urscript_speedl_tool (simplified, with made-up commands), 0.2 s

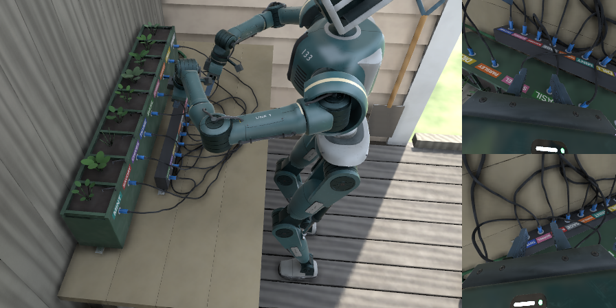R -99 1034 1208, -33 92 -23, -9 -27 -96, 46. L -203 963 1081, -28 89 36, -12 34 -93, 48. Base. Camera 1961, -1 76 65, 100 1 0

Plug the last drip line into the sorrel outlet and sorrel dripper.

right: speedl(in_tool([0.064, -0.004, -0.213, 0.49, 0.00, -0.15]), a=5)
right: rq_move(117)
left: speedl(in_tool([0.105, 0.176, -0.128, -0.26, -0.01, 0.06]), a=5)
left: rq_move(117)
set_base([0.000, 0.000, 0.00])
